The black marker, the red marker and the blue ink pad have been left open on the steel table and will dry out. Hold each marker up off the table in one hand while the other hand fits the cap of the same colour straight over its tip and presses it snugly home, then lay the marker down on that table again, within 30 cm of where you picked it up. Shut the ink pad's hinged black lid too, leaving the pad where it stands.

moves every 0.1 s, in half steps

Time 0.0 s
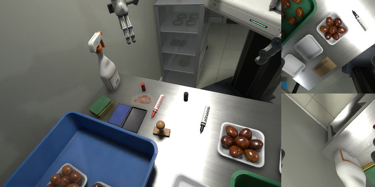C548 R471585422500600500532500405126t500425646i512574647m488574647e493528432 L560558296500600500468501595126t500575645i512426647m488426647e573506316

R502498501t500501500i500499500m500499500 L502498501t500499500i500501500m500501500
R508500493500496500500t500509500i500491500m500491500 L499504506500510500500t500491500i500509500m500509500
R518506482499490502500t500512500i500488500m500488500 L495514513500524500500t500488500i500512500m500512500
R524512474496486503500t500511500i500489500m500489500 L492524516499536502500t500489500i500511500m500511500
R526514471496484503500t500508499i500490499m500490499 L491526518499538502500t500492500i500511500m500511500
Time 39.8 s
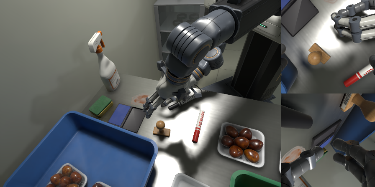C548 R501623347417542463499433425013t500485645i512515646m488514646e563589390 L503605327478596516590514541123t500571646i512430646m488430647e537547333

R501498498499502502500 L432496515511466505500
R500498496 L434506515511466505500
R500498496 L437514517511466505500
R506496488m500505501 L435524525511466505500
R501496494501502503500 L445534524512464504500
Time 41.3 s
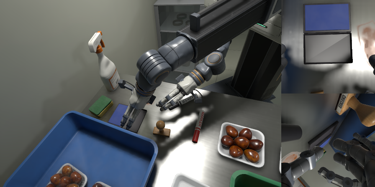C548 R500624343415540466498432426013t500484645i512515646m488515647e563591385 L476618334462591516547504588123t500571646i512430646m488430647e521561338

L500538500
L500548500
L500546500
L500540500
L502536501
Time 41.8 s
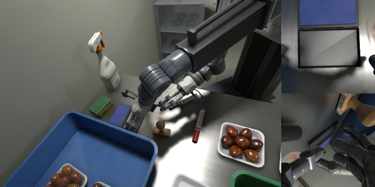C548 R500624343415540466498432426013t500484645i512515646m488515647e563591385 L476630334462591517547504588123t500571646i512430646m488430647e520570337

L502526501
L501516503
L501506503
hold
hold
L501498503t500491500i500509500m500509500
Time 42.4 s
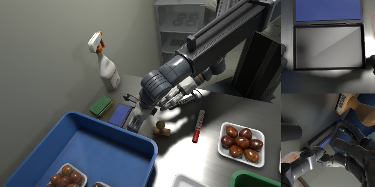C548 R500624343415540466498432426013t500484645i512515646m488515647e563591385 L476633334462591517547504588124t500571646i512430646m488430647e520574337

L501496503t500488500i500512500m500512500
Lt500488500i500512500m500513500
Lt500491500i500505500m500506500
L502498501500498500500t500502500i500500501m500502500
L502498501t500504501i500499500m500503501
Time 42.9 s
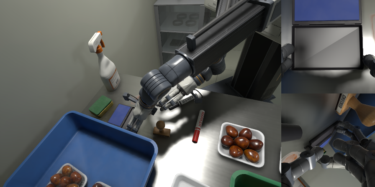C548 R500624343415540466498432426013t500484645i512515646m488515647e563591385 L476633334462591516547504588104t500562645i512442647m488438646e520573338

L502502501
L501504503t500499501i500503500m500505501
Lt500497500i500503500
hold
Li500502500
Lm500506501
L501502503t500497501
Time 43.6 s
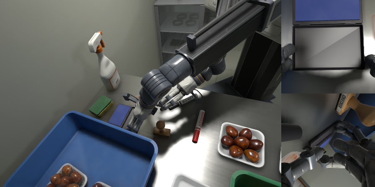C548 R500624343415539466498432426013t500484645i512515646m488515647e563591385 L476633334462591516547504588106t500565645i512445647m488438646e520574338

L499486502
L498468504
L494458504t500497500i500501500
R497498501 L492458507
R482502495 L487462507498500495500
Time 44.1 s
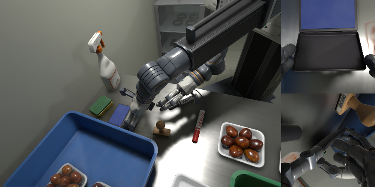C548 R500624343415540466498432426013t500484645i512515646m488515647e563591385 L474626335462591516546504588103t500563645i512446647m488440646e519568338

R466506487 L485468508495500488500
R455510482 L482474509490502479500
R454510481 L486480511489502474500
R455510483497498501500 L492486507492500480500
R457510483
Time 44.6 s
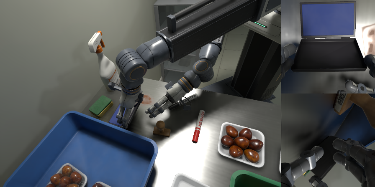C548 R488627338415539465499432427013t500484645i512515646m488515647e553594380 L471622336478597510547502588103t500563645i512446647m488440646e508561342

R455512483 L502496501
R454512481500500500500
R459508483
R471502487
R487496495
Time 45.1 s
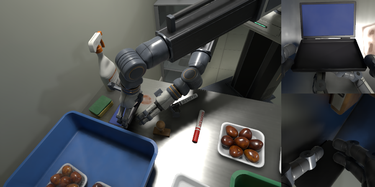C548 R478630333415539465499432427013t500484645i512515646m488515647e543598375 L471622336478597510547502588103t500563645i512446647m488440646e507560342

hold
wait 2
Lt500498500m500503500
Lt500499500m500501500
Lt500501500i500499500m500499500
Lt500502500i500497500m500498500
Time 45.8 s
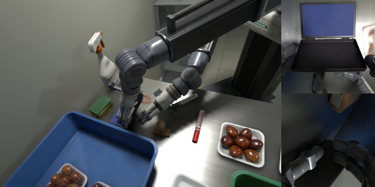C548 R478630333415539465499432427013t500484645i512515646m488515647e543597375 L471622336478597510547502588105t500564645i512445647m488439646e507560342

Lt500504500i500496500m500497500
Lt500505500i500495500m500495500
Lt500502500i500492500m500496500
Lt500499501
Lm500500501
